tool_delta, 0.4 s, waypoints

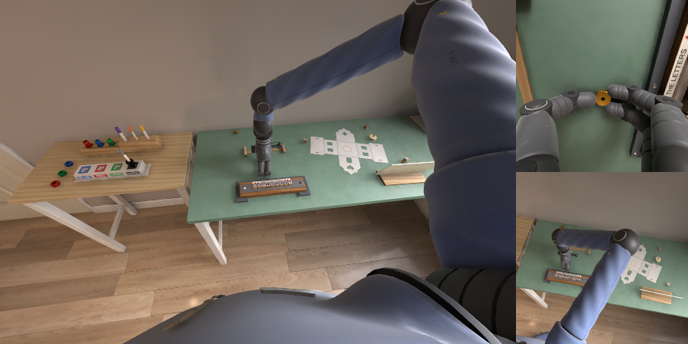R 20 700 575, 0 100 0, 12 0 -99, 14, tips 0 -20 157, 15 18 160, -15 16 159. Base. Camera 1502, 0 78 62, 100 0 0

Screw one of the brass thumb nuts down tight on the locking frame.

R493509480500500495486t500503499i500497499m500497499 B500500500
